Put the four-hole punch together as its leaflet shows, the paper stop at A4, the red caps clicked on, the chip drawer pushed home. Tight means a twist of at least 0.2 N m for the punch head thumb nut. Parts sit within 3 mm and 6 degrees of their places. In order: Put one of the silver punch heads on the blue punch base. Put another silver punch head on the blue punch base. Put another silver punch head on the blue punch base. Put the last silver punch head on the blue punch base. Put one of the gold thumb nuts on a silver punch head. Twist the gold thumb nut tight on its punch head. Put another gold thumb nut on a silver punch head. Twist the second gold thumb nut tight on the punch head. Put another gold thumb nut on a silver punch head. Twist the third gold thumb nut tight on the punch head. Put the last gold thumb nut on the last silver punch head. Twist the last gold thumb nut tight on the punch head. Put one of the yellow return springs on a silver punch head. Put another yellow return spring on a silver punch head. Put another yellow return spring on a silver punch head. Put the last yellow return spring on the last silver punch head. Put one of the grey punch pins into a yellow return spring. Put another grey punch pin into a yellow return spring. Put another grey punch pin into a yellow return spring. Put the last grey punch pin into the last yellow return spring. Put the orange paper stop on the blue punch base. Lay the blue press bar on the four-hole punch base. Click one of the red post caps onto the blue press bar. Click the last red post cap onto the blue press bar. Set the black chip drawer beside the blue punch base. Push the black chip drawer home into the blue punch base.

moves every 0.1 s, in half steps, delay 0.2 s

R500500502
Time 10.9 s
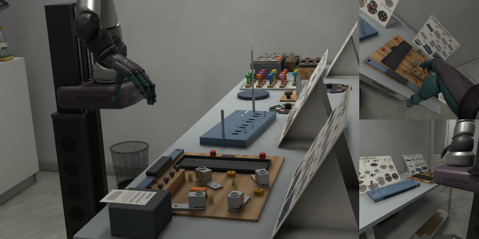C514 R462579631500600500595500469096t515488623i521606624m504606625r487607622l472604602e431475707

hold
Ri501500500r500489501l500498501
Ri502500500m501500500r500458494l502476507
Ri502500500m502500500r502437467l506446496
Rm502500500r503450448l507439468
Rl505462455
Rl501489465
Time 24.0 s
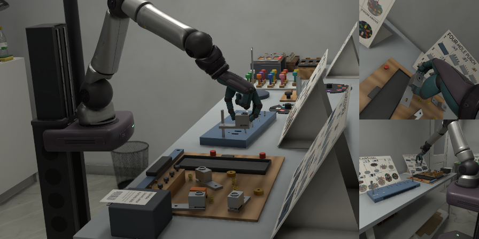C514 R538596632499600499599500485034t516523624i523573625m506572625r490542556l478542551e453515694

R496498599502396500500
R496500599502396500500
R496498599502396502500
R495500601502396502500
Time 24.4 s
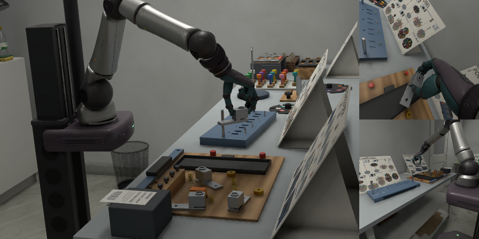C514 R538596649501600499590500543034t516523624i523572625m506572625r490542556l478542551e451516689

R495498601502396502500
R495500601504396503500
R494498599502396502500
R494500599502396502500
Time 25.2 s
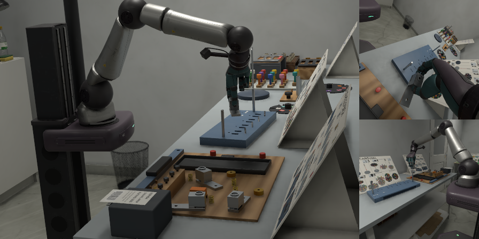C514 R537596682501600500492500600034t516523624i523572625m506572625r490542556l478542551e464523686

R496502599500398502500
R496510599500398502500
R497538585500412500500
R495574562500434500500
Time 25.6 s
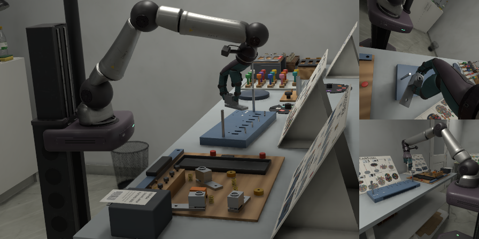C514 R537596698500600500437500578034t516523624i523572625m506572625r490542556l478542551e472526692

R497596536500462500500
R497590516
R497566505
R496538499
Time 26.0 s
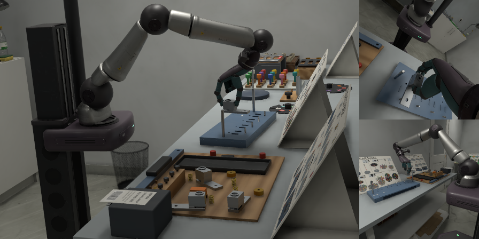C514 R537606710500600500410500544034t516523624i523572625m506572625r490542556l478542551e479530697

R496518499
R498506498
hold
hold
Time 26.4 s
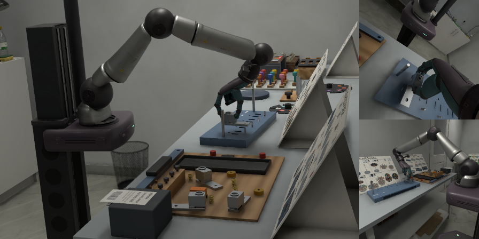C514 R536616711500600500409500542034t516523624i523572625m506572625r490542556l478542551e482533696

R498498500
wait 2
R496498499498498500500
R496498501498496498500
R496500501
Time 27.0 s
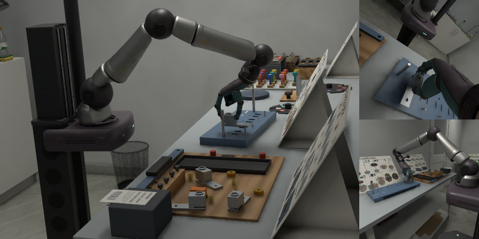C514 R537616711500600500409500542034t516523624i523572625m506572625r490542556l478542551e482533696

R496500499
R498502500500498500500
R498504498
R498504500t501528491
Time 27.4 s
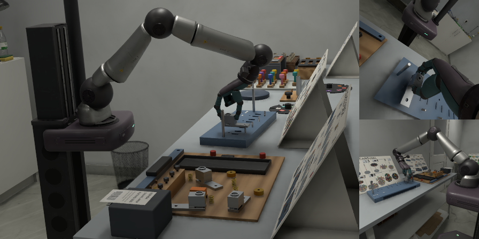C514 R536617711501600499409501541034t516523624i523572625m506572625r490542556l478542551e481533697

R498504500
R498502500
R498502500
hold
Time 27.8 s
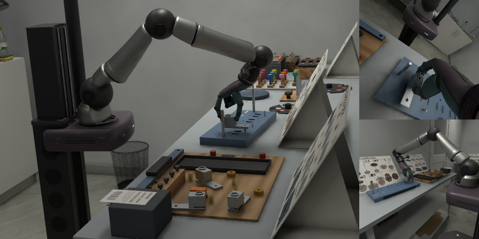C514 R536618711500600499408501540034t515523624i523572625m506572625r490542556l478542551e482533697

hold
hold
R496502499500502500500
R496508499
R496514497
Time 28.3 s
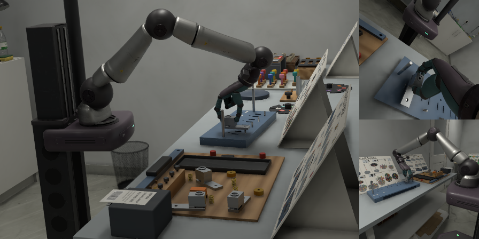C514 R536619711500600499409501540034t515523624i523572625m506572625r490542556l478542551e482533697

R498514498
R498512498
R498508500
R498506500
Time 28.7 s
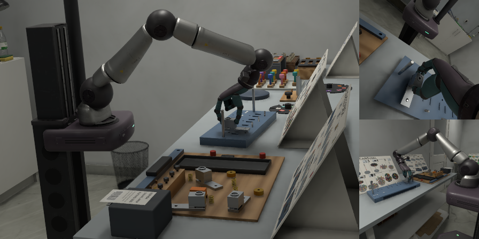C514 R536621711500600499409500541034t515523624i523572625m506572625r490542556l478542551e483534696

R498504500
R498502500
hold
hold
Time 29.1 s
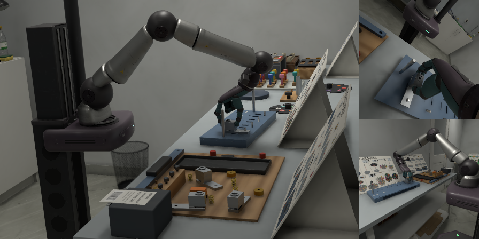C514 R536623711500600499409500541034t515523624i523572625m506572625r490542556l478542551e483535696

R498500500t501521494i499489497m500489496
Rt500507499i500496499m500496499
Rt500499500i500501500m500501500
Rt500497500i500504500m500503500
Rt500496499i500505500m500505500
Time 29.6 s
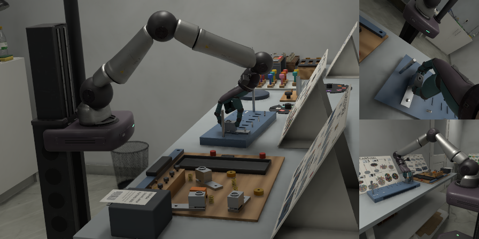C514 R536623711500600499409500541036t515522624i523573625m506573625r490542556l478542551e483535696

Rt500493500i500507500m500507500r500500503l500498504
Rt500495500i500503500m500503500r500499504l500499503
Rr500498507l501498506
Ri500499500r500499504l500500503
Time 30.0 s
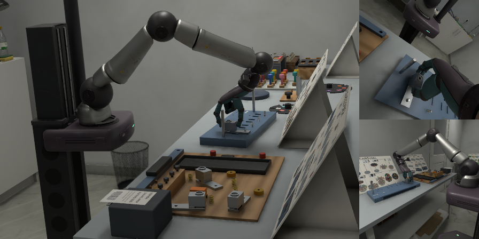C514 R536623711500600499409501541048t515516624i523579625m506579625r490542558l478541553e483535696

Rr500500504l500500503
Rt500501500r500500502l500500502
Rr500500502
R498496500r500500502
R498482500l501500501
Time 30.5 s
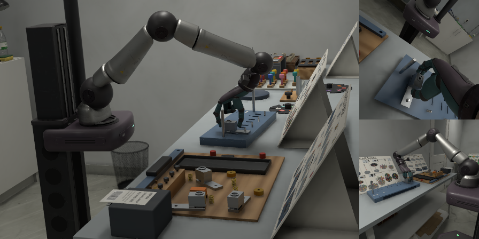C514 R536623711500600499409501541049t515515624i523579625m506579625r490541564l478540558e483535696

R498460500r500499501
R496428497500502500500
R496404491500506500500l500499501
R488394461500524500500
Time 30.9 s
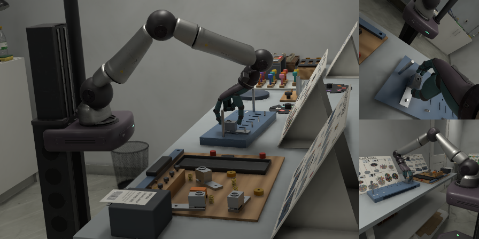C514 R536619711500600499409501541049t515515624i523579625m506579625r490540566l479540559e483534696

R477402424500544500500
R467432385500568500500e438464463
R459464361500582500500
R458488348500590500500
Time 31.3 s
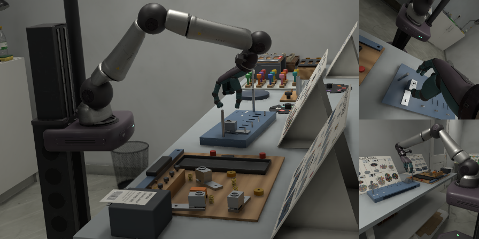C514 R534603704500600499416501555048t515515624i523579625m506579625r490540566l479539560e476529695

R456498346500592500500
R457498344500592500500
R457498344500592498500
R457498344500592498500
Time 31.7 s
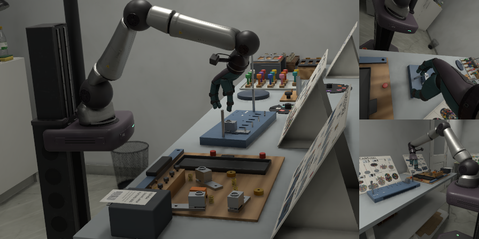C514 R528600679500600499454501589048t515515624i523579625m506579625r490540566l479539560e466524687

R455500344500592498500
R454500346500592500500
R454500346500592500500
R456500346500594500500
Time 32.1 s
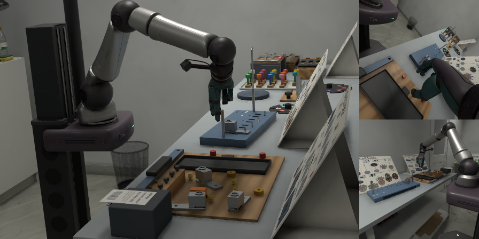C514 R521600653500600500505500600048t515515624i523579625m506579625r490540566l479539560e457524678

R456502346500592498500
R457518350498590498500
R461542363498582500500
R469572394498566500500e491530463
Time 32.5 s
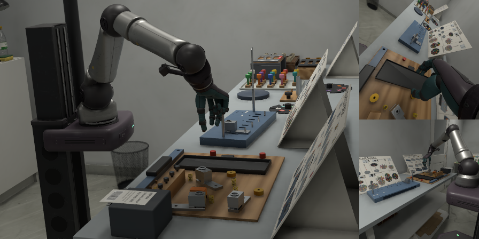C514 R514601627500600501556500583048t515515624i523579625m506579625r490540566l479539560e451527670

R478594428500544500500e501534465
R489592463498524500500
R495576487
R498550500
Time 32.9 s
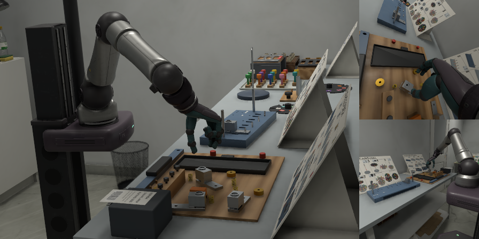C514 R509613609500600501582500557048t515515624i523579625m506579625r490540566l479539560e448532663

R498528502
hold
R500506502
hold
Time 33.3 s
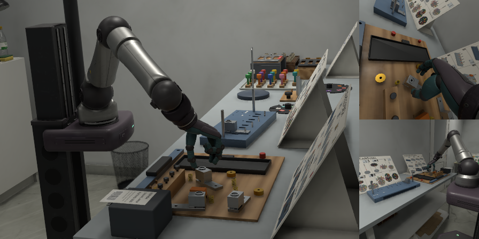C514 R508621608500600500583500555048t515515624i523579625m506579625r490540566l479539560e449535661

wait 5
R499498504
hold
hold
hold
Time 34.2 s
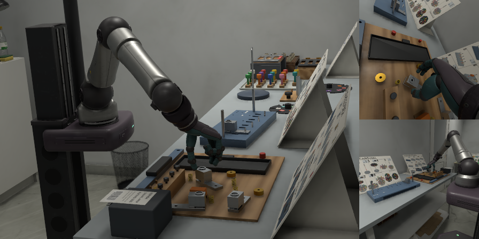C514 R509622608500600500583500555048t515515624i523579625m506579625r490540566l479539560e449535660

hold
R498510502t500505500i500495500m500495500
R497522504
R497532504t501500500i500499500m500499500
R499532504t501506500i500498500m500498500l500500499
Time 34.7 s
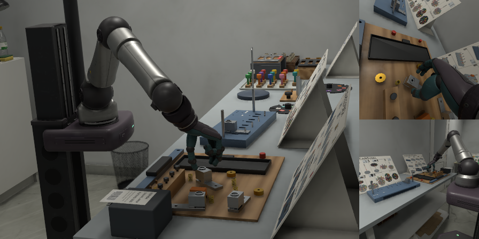C514 R509623608500600500583500555044t515518624i523576625m506576625r490540566l479539560e449535660

R499522504t500501500l500501500
Rt500505500i500497500m500497500l500500499
Rt499499500i500499500m500499500l501500500
hold
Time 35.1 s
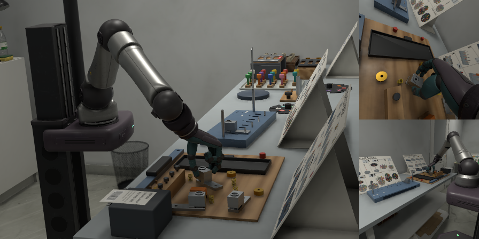C514 R509628609500600500583500555037t515521624i523573625m506573625r490540566l478539559e449537659

R498498502t500498500m500501500
hold
Rt500505500i500496500m500495500
Rt500505500m500495500
Ri500496500m500495500
Rt500504500i500496500m500495500
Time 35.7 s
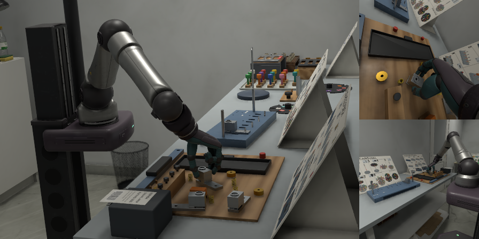C514 R508628609500600500583500555033t515523624i523571625m506571625r490540566l479539559e449537659

Rt500504500i500496500m500495500
Rt500499500i500496500m500495500
Rt500501500i501500500m500499500
Rt501513497i500496499m500495498r500501499l500500499
Rt502525492i499491497m500490495r500500497l500500497
Rt503531489i498486496m500486494
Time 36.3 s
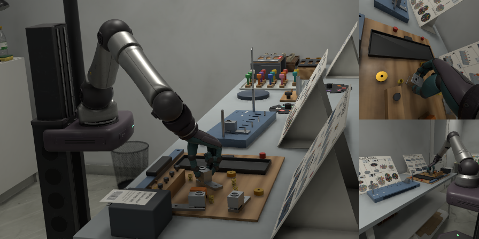C514 R509628609500600500583500556026t515525625i524566625m506565626r490540566l479539559e449537659

R500488502r500500497l501500497
R500472502i498486496m499485494r500500497l501501498
R500440502i498486495r500500497l501501498
R500406502r500500497l500500498
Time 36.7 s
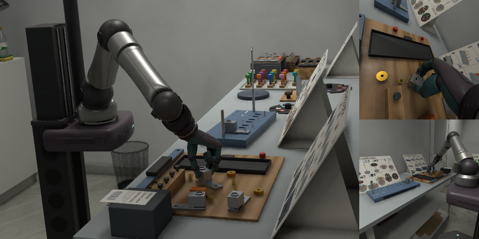C514 R508628609500600500583500555022t515528624i524565625m507565625r490540562l479539556e449537659

R500374508500500498500
R504354521500498498500r500501497l500500498
R512356549500494500500
R523376584500490500500
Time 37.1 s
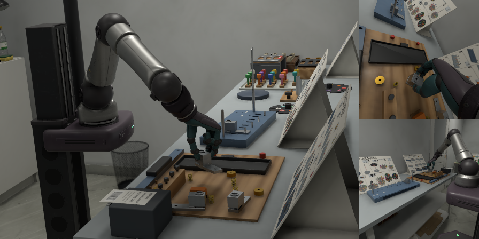C514 R509613609500600500583500556022t515528624i524565625m506565625r491540559l479539554e448533662

R535412619500484500500r499501499l500501499
R542450643500482500500
R546476654500480500500
R547490659500480500500r500501499l500501499e502458578
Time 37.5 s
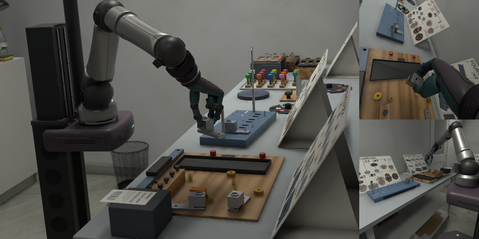C514 R513594623500600500580500561022t515528624i524565625m506565625r490541557l479540552e446523673

R547494661500478500500
R547496661500478500500
R547496661500480500500
R545496658500480500500
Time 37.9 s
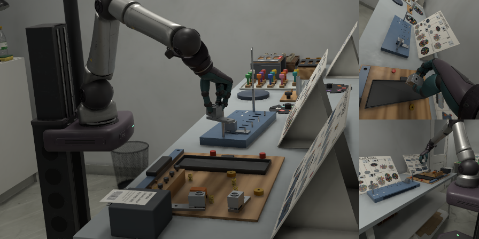C514 R521592649500600500572500570022t515528624i524565625m506565625r490542556l478542551e445515686

R545496658500480500500
R545496658502478500500
R547498659502478498500
R547496659500478498500
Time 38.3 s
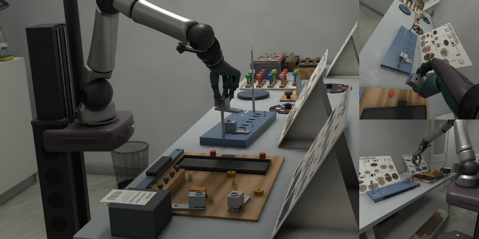C514 R529592675500600500563501578022t515528624i524565625m506565625r490542556l478542551e445511696

R547498659500480498500
R545496658500480500500
R544510654500480500500
R543534646500480500500
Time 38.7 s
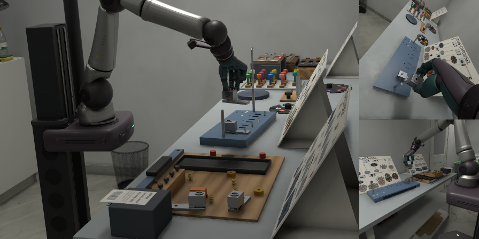C514 R537592702500600500553500585022t515528624i524565625m506565625r490542556l478542551e447510701

R534566621500484498500
R523596584500490498500
R511602547500494498500
R504590519
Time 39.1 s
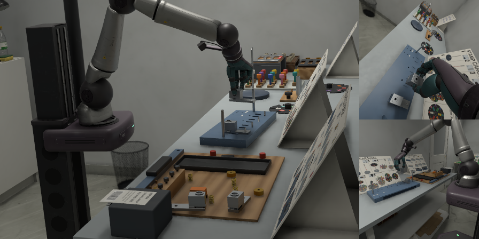C514 R544599725500600500544501590022t515528624i524565625m506565625r490542556l478542551e454512704

R499564504
R498538500
R496518497
hold
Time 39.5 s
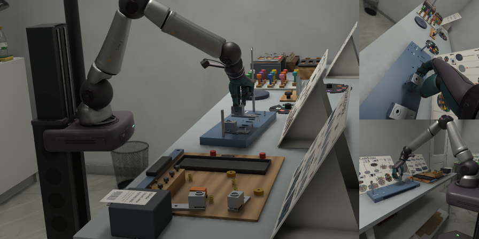C514 R546614729500600500542500591022t515528624i524565625m506565625r490542556l478542551e462516702

R498502498
hold
R498498500
hold
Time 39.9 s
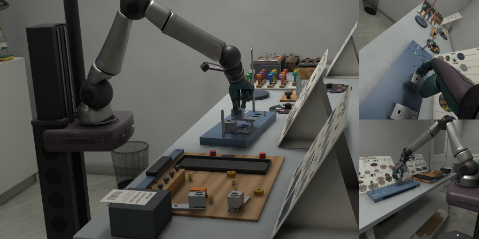C514 R546616729500600500542500591022t515528624i524565625m506565625r490542556l478542551e463517701

hold
hold
hold
R497498495
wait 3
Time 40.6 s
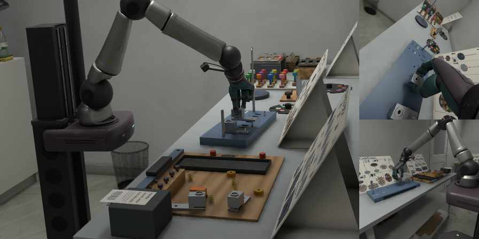C514 R546616729500600500542500591022t515528624i524565625m506565625r490542556l478542551e463517701

R498496500
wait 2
R496496501498500498500
R495496503497502495500
hold
R496500501499500496500
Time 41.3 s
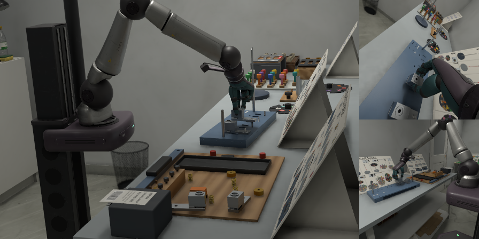C514 R545616729501600499542500591022t515528624i524565625m506565625r490542556l478542551e463517701

R498502500
R498504500
R498504500
R498504500
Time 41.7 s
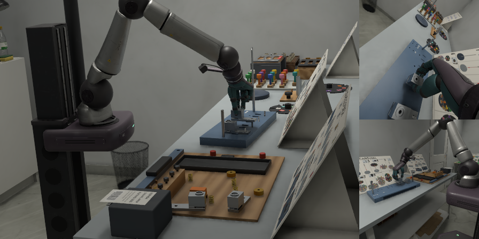C514 R545617729503600498542500591022t515528624i524565625m506565625r490542556l478542551e462516701

R498502500
R498502500
Ri498487496m499485493r500501500
hold
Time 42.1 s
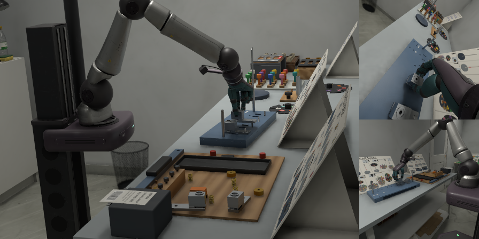C514 R545618729503600499542500591022t515528624i524565625m506565625r490542556l478542551e462517701

hold
R496502499
R496508499
R496514499
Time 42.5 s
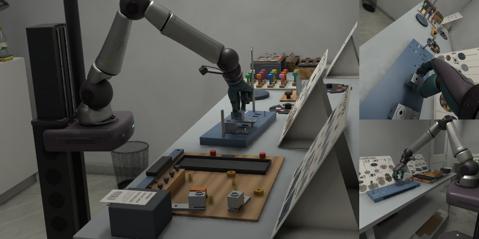C514 R545618729503600499542500591022t515528624i523565625m506565625r490543556l478542551e462517701

R498514500
R498512500
R498508500
R498506500
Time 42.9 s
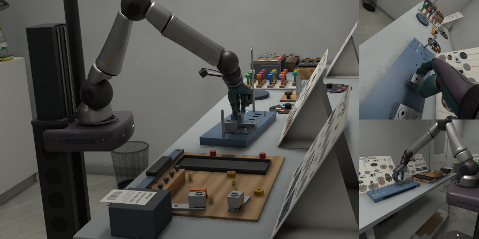C514 R545621729503600499542500591022t515528624i523565625m506565625r490543556l478542551e463518700

R498504500
R498502500
hold
hold
